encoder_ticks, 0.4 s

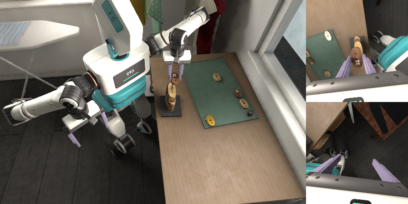R joints 153 66 -113 109 -55 115 -135, 320 -339 1092, 0 0 -100, 0 -100 0, 128. L joints 139 45 -97 116 -47 100 33, 309 172 1068, 0 0 -100, -64 -77 0, 42. Torso joints 265. Base. Camera 807 -398 1866, -46 38 -80, 66 75 -2
3784,2802,766,3283,1426,3360,517,128,3628,2562,940,3366,1511,3184,2420,42,265,0,0,2048

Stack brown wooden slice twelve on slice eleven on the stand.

3785,2802,766,3283,1426,3360,517,128,3615,2558,939,3394,1505,3155,2442,29,265,0,0,2048
